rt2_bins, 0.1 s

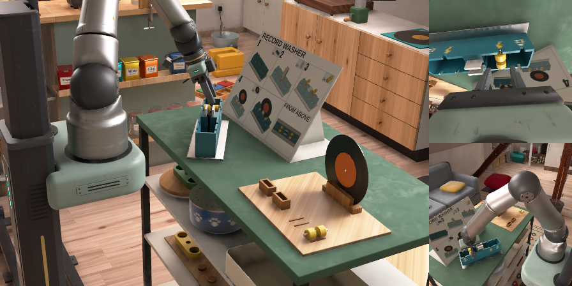R 464 221 878, 33 -21 -92, 53 85 0, 42. Base. Camera -353 -1351 1555, 42 80 -43, 89 -46 2

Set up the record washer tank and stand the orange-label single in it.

0 129 119 140 128 128 130 158 128 128 128
